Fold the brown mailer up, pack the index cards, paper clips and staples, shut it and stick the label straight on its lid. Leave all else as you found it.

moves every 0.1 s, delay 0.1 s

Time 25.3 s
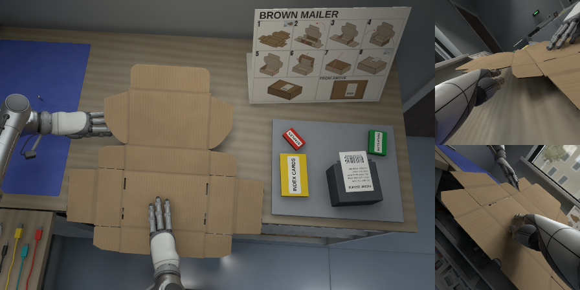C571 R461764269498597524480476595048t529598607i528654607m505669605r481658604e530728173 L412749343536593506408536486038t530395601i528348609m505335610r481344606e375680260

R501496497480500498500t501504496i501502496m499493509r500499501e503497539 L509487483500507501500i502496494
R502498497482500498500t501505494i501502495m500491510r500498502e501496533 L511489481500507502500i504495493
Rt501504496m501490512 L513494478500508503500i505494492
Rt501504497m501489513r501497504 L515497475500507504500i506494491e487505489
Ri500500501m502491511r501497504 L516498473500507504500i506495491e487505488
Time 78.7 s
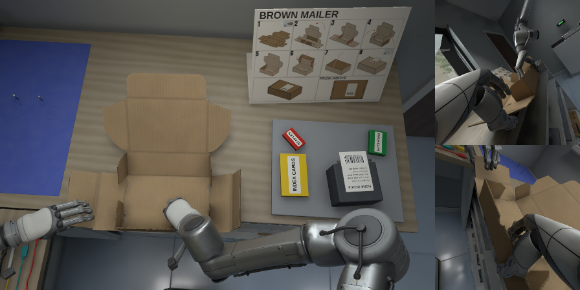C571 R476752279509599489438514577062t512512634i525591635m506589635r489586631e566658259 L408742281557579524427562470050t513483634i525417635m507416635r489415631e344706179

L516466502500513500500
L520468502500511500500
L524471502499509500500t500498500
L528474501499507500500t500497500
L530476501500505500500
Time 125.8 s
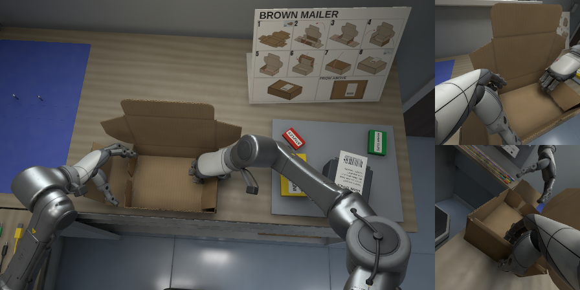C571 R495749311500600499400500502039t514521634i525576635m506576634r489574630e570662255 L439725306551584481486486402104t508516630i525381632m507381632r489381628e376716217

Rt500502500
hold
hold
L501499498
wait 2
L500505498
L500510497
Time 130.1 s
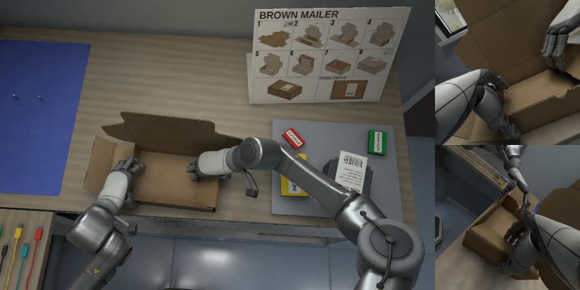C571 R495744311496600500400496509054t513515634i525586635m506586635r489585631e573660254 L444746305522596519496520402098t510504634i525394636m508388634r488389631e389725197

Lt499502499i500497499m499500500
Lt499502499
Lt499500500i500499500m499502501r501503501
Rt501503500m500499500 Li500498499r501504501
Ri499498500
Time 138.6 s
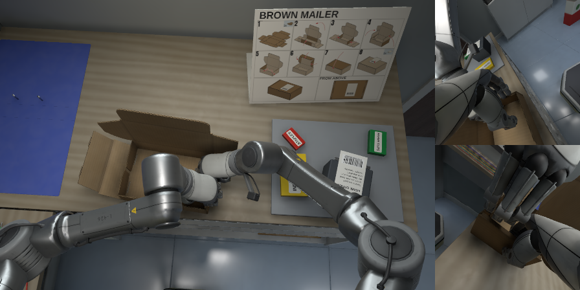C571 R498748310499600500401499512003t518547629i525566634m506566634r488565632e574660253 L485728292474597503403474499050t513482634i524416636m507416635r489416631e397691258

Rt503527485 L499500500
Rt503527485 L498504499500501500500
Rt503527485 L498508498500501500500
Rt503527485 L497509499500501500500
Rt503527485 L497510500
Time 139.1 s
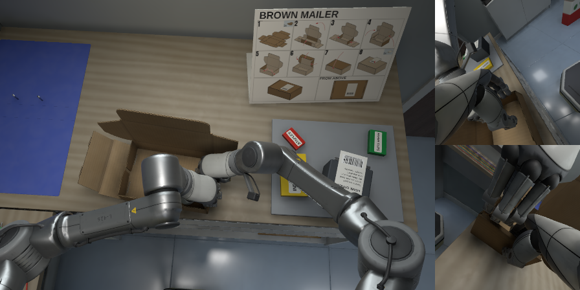C571 R498748310499600500401499512003t518547629i525566634m506566634r488565632e574660253 L485730292474597504403474501050t513482634i524416636m507416635r489416631e396692257

Rt503527485 L497510500
Rt503527485 L497510499
R501505499t503527485 L497513499i501497500
R501506499t503527485 L497515499i501495500
R501507499t503527485 L497516499i501492501m500495502
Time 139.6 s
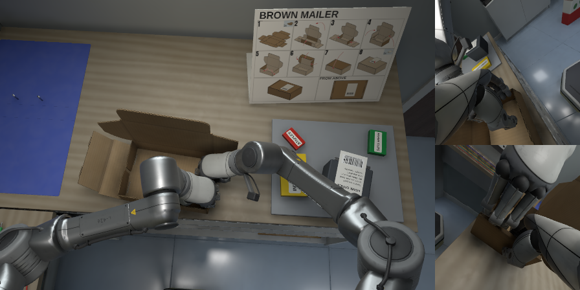C571 R498748310499600500401499512003t518547629i525566634m506566634r488565632e574661253 L484733292476597504403476501045t513482634i524422635m507420634r489416631e395693256

Rt503527485 L496517500i501490502m500493503
Rt503527485 L495517500i502488502m500491504
Rt503526485r500494498 L495517500i502486502m500490504
R500505499t503526485 Li502485502m500488504
R500504499t503526485 L496515499i501485501m500487504
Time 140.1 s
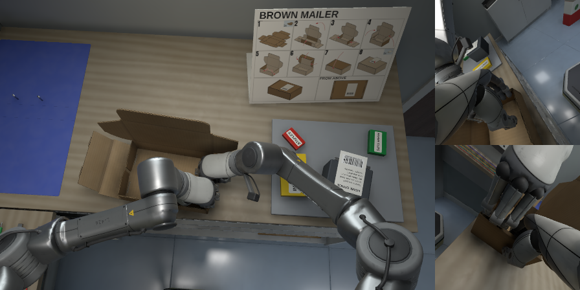C571 R498748310499600500401499512003t518547629i525567635m506567634r488566632e573661253 L484735292478598505402478502043t513482634i525423635m506422633r489416631e394694255

Rt503526485i497479491 Li501484501m500486504
Rt503526485 Lm500486504
Rt504527485r501495498 Li501485500m500486504
Rt504527485 Li501486500m500486504
Rt504527484 L498513499
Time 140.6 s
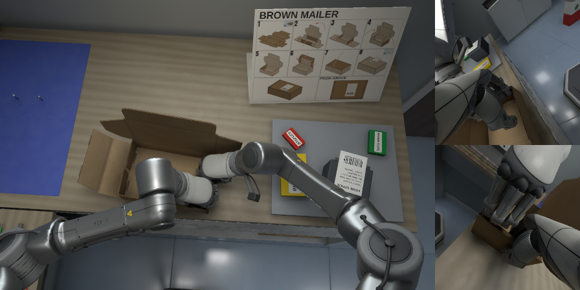C571 R498748310499600500401499512004t518547629i523566634m506566634r488566632e574661253 L483735292479598505402479502048t513482634i525417636m507419635r489416631e393694254

Rt504528484 L502503499
Rt504529484i499481492 L505491499i500493499
Rt504530483m499493497 L508480499499500504500i500496499
Rt504530483 L506471499500500502500i500498499m499497500
R500502499t504529484 L487472500500497499500i500502500m500503499e491495502
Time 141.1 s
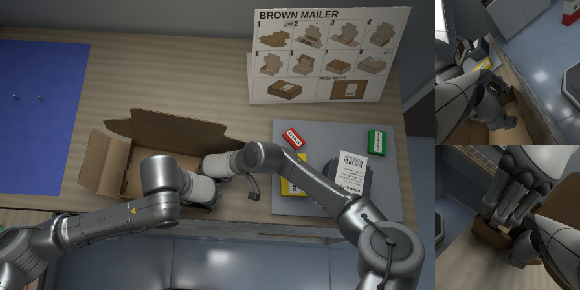C571 R498748310499600500401499512004t518546629i525566634m506566634r489565631e574661253 L485731293476597504403476502059t513482634i525408635m507407638r489416631e396692257

R501500498t504526485m500491496 L465476502500494495500i500508500m500509497
R500500498500499499500t504526485i497479491 L450483505500492493500i499508500
R498501498500498499500t504526486 L443487506500491493500i499506500m500505498
R498501499500498499500t504526486 L441489506500490493500m500502500
R498501499500497500500t504526485 L442489506500490492500i500501500
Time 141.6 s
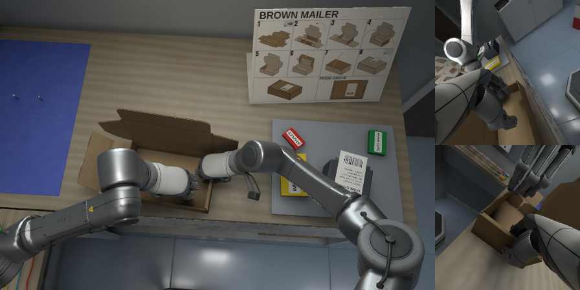C571 R498748310500600499401500511003t518547629i524567634m506566634r489566632e574660253 L468720295485599503402485491051t513482634i525415635m506415635r489416631e379692252

R498501499500496500500t504526485 L442489506500491492500
R498501499500496500500t504526485 L443489506501491492500
R497501498500497499500t504526485 L443489506501490492500e460497469
R497501498500497499500t504526485 L442490506500491492500e464496468
R498501498500497500500t504526485 L442495507500495490500
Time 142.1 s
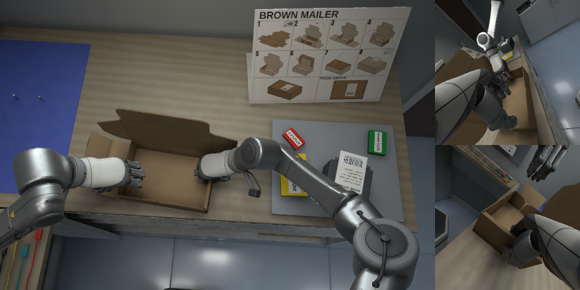C571 R497748310500600499400500505003t518547629i524567635m506566634r489564631e572661254 L438713298500600503404501473050t513482634i525416635m506416636r489416631e353691236

R500501499501498500500t504526486r499497499 L445500508501498487500
R500501499t504526486 L453507509502503485500
Rt504526486i498478491r500498500 L462512510502507484500
Rt504526485r500499500 L469515510502509483500e501507492
Rt503526485 L472516509503510484500e507510499
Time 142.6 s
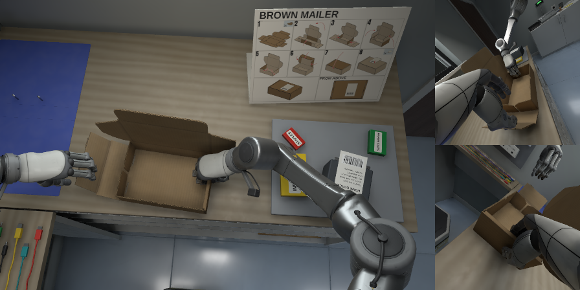C571 R496748310500600500400500502003t518547629i523567635m506566634r488564631e571662254 L414714303522598505406522473050t513482634i525416635m506416636r489416631e339689220

Rt503526485r500501500 L473516508503510484500
Rt503526485 L473516509503510484500
Rt503526485r500499500 L474520511503511485500
Rt503526486r500495498 L476525512503511486500
Rt503526486 L485535514501510489500
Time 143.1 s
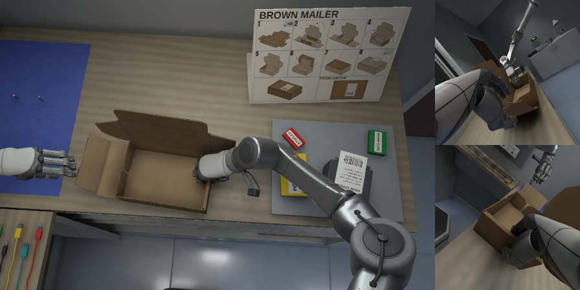C571 R496748310500600500400500502003t519547629i522567635m506566634r488565632e572662254 L398723308554584502416554494050t513482634i525416635m506416636r489416631e344693223

Rt503526486r500498499 L494543515500509494500
Rt503526485r500498499 L501531510500506498500
Rt503526485r500497499 L503511503
Rt503526486 L501501498
Rt503526486
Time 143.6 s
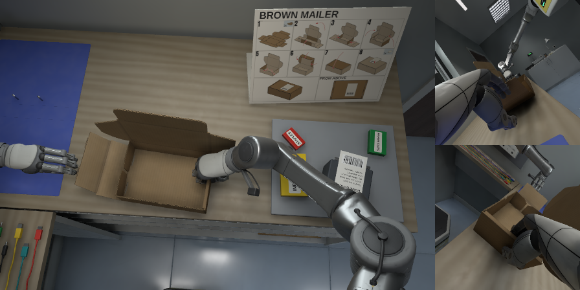C571 R496748310500600500400500502003t519547629i522567635m506566634r488564631e572661254 L394738315566575497425566504050t513482634i525416635m506416636r489416631e357691240

Rt503526485i500477490
Rt503526485
Rt502526486i499478491 L502499499
Rt502526485 L503499499
Rt502526485r500498499
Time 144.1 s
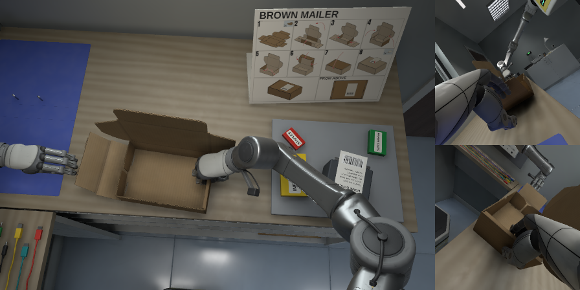C571 R496748310500600500400500502003t518547629i525567635m506566634r488564631e572662254 L394739314564577496424564504050t513482634i525416635m506416636r489416631e356691239

Rt502526486
Rt502526486
Rt502526486r501496499
Rt502521489i498481493m500493497r501497499
Rt501516492i498484494m500495498r500498499
Rt500513494i499486495m500496498r500499500 L504498502500501500500
Rt500511496i499488496 L513497510500504500500
Rt500510497m500497499 L522495516500506500500
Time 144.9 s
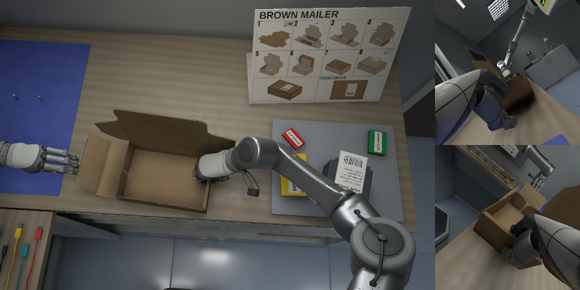C571 R496748310500600500400500502004t518547629i525567635m506566634r489564631e572662254 L395739315564577495424564505050t513482634i525416635m506416636r489416631e357691240

Rt500510496r500500499 L525494518500506500500
Rt500510496i499489496r500501500 L526494514500505501500
Rt501513495i498486496m500495498r500498499 L528493505500503501500
Rt501512496r500497499 L530491496
Rt501513495 L530491492
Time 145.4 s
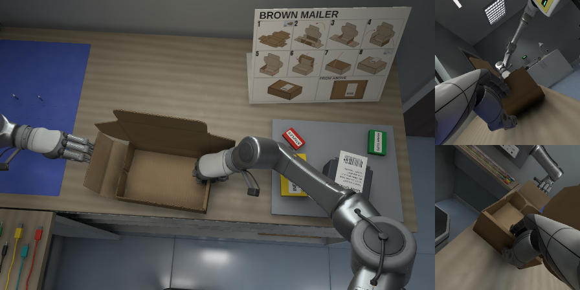C571 R496748310500600500400500502004t518546630i525568635m506566634r489565631e572661254 L407736322564576490424564511050t513482634i525416635m506416636r489416631e369685254

Rt501512496m500495499 L530491493e502511491
Rt501512495i499490496m500498499r500499500 L532494494
Rt501512495i499492497m500500501 L531497495m500493501
Rt501510496i500494498 L526500496500500499500
Rt501510497i500495499m500501501r500499500 L522502495500500498500m500495501
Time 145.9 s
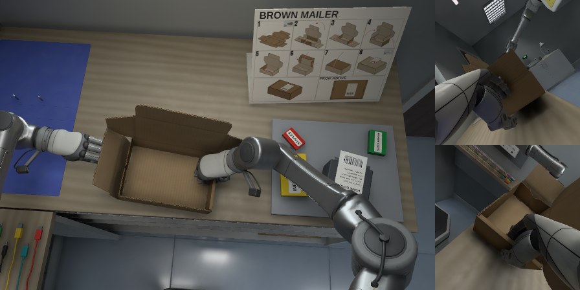C571 R497748310500600500400500502006t517542632i524564634m506564634r489562631e572661254 L424733320564576490424564512049t513482634i525416635m506418635r489416631e369693247

Rt499510497m500499499 L521504495m500496501
Rt499510497i499497499 L521505496500500502500m501496501
Rt500510497i500499500 L523506495501500510500
Rt500512496i500502500 L524506495503501517500
Rt501516496i500499500 L522506495504501520500i501497501m500492501
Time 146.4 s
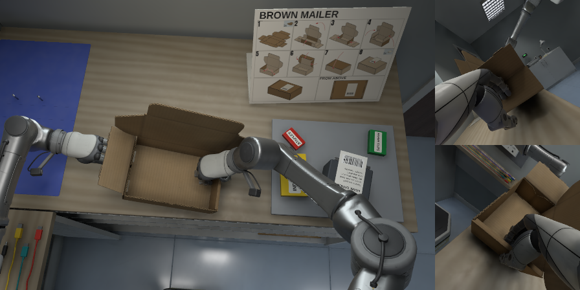C571 R498748310501600500400501502016t515530635i524561634m506563633r489561631e572661254 L432734318560580491421561511046t513482634i524419635m507420635r489416631e372696245

Rt502522494i499497499 L522507495503501521500i501496501
Rt504532490i499493497m500498499r500499500 L521508495503501522500m500486502
Rt505540487i499491496m500496498r500498499 L521509495503501523500i501494501m500482503
Rt506545484i499491496m500495498r500497499 L520513495503502523500i501493501m500478503r500495501e504493510
Rt507551480i499492496m500495498r500497499 L520516495503502523500m500475503
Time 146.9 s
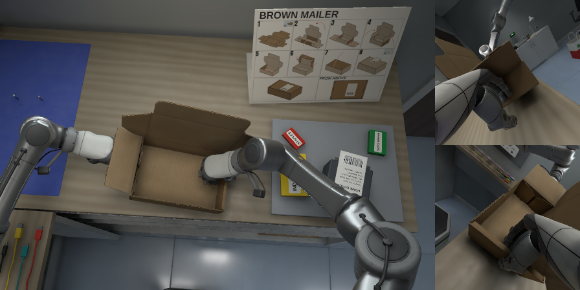C571 R500748310500600500400500503017t514523635i523553630m506560632r489560630e573662253 L435736318532595496406533512041t513482634i525420635m506429633r489422631e369695244

Rt507550481i499496498m500497499 L520520494502503525500i501492501m500472503r499490501
R501500500500500500500t506548483i499500500m500499500 L502500500500500500500t500497500i500497500m500476502r499495500
Rt506549482i500502501r500501501 L503497500500500496500i500502500m500477501
Rt505541483 L505500500i500502500r500500501
Rt504536484i500494498r500502501 Li500504500r500503500
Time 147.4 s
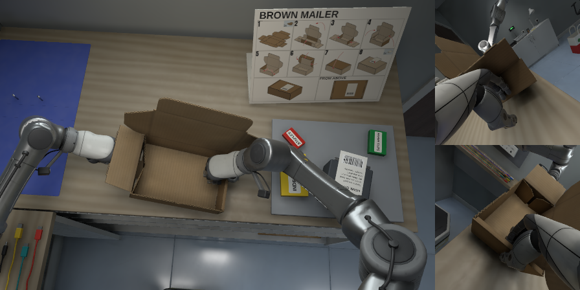C571 R503749310499600500400499504005t516534634i523554630m506557631r489558630e575662251 L434736319529596499405529511045t514480634i525416636m506422634r488415631e366694244

Rt504536484r500502501 Lm501478502r500504500
Rt504535485i499495498m500501500 Lm501477502
Rt503527490i500500501m500503501
Rt502519494i501504502m500505502r500502500 L506502497t500501500m502476502r501500500
Rt501512497i501507503m500506503 L505505497t500503500i500498499m502473501r500497500
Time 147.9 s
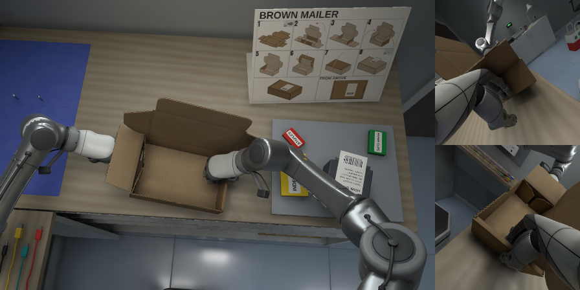C571 R502749310500600500400500504006t516533634i523554630m506558631r489560631e575661252 L433736319526597499404525511043t514479634i525419636m506421635r488418632e366694244

Rt501509498i501507502m500505502 L504510497m502472501r500497500
Rt501504500i501507503m500503502r500503500 L502515498
Rt501509499r500504500 L501518498m501475501
Rt502513499 L502519498
Rt503518498 L501518498
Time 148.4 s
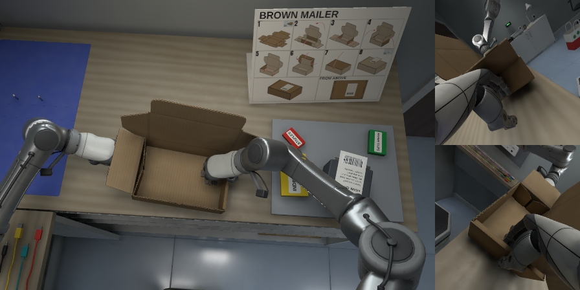C571 R502748310500600500400500504026t514523636i525565635m506565635r489565631e575661252 L432742319525597499404525511052t513482634i525417635m507412636r488416632e367694244

Rt504521497 L501515499m500483500
Rt504524496 L500513499m500485499
Rt505526495 L491508499m500487499
Rt505527494 L479502501500501501500m500489499
Rt505526493 L468496500498502496500m500492500
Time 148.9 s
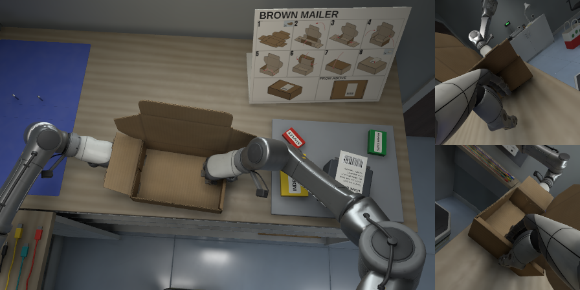C571 R502748310500600500400500504018t515531636i525565635m506565635r489566631e575661252 L428749320525597499404525512054t513482634i525417635m507407636r488416632e368695244

Rt504519494 L462493496497504490500m500496500
Rt502510496 L458492493497504486500m500502500
Rt502507497 L456492492497502484500m500506500
R501499499t501505497i500497499 L456493490497500483500m500508500
Rt501503498i499496499 L456495490497498483500m500509500
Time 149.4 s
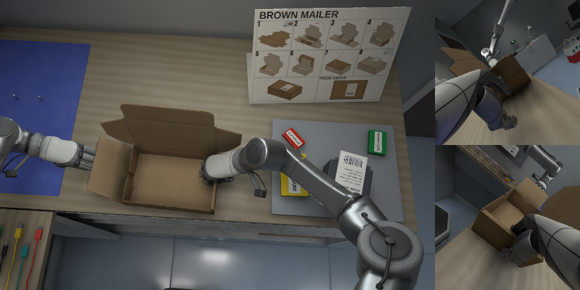C571 R501749310500600500400500503006t518545632i525568636m506567636r489566631e574662252 L410746318543590493411544514056t513482634i525417635m507404636r488416632e363691244

Rt500502499m501498499 L468496492498498488500m500508499
Rt500501500i499495499 L486498496m500506499
Rt500499500m500498499
Rt500499501
Rt500498501i500496499
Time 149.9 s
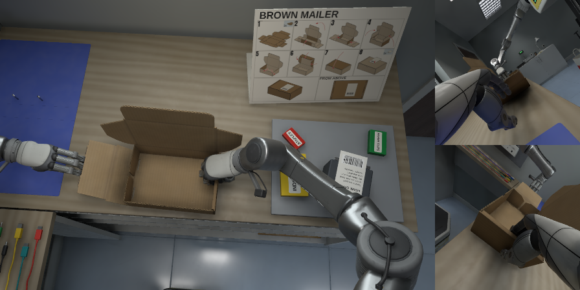C571 R501749310500600500400500503007t517542633i525565636m507565635r489566631e574662252 L397744316558581492420559511050t513482634i525417635m507416635r488416632e361688246

Rt500498501
Rt500498500m500501500 L500498497
Rt500498500i500498499m500501501
Rt500498500i500499499 L500498497
hold
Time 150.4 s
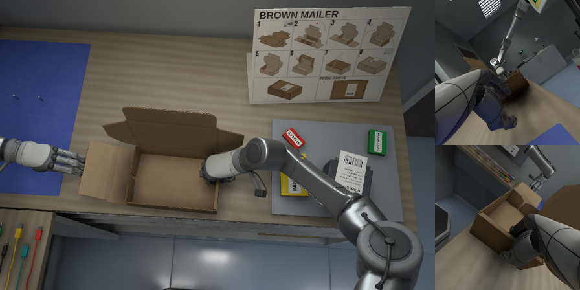C571 R501749310500600500400500503011t516537634i525563635m506565635r489566631e574662252 L397744315558581492420559511050t513482634i525417635m507416635r488416632e361689246

hold
R500499498500501500500i500501501m500499500 L500484499500493502500r500501500
R500499497500502500500t500503501i500498501m500495500r500496500 L500469498500485505500t501497500i499503500m500504500r500505500
R500498496500502500500i500497501m500494500 L500462496499482506500t501496500i499504500m500505500
R500498496500502500500t501504500i500495500m500494500r500495500 L502463497497481504500t501496500i500504500m500505500r500505500e473501467
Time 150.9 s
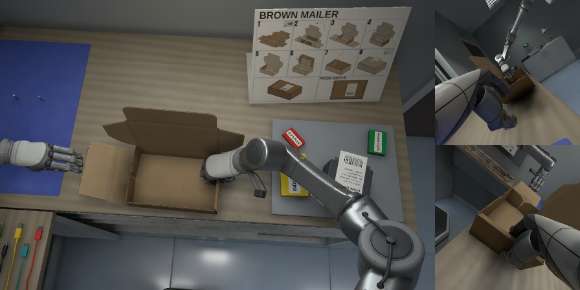C571 R501749310500600500400500505009t516537635i525563636m506563636r489564631e575661252 L397736316554584499416554500047t513481634i525418635m507418635r488418632e354692237

R501499498500502500500t500503499i500498499m500499499r500495500 L506467502495481502500t501496500i500504500m500505500r500504500e480497478
R501500499500502500500t502518494i498491496m500496497r500494500 L509472507493482501500t501496500i500504500
R501500498500502500500t504533485i497484492m499491495 L511476509491483500500t500499500i500500501m499500500
R501499498500502500500t506544476i496477489m499487494r500493497 L513479510489484499500t500493499i500503500m500502500
R500498498500502500500t506542477i496477489r500492496 L513480510488485499500t500501500i500501500m500501500
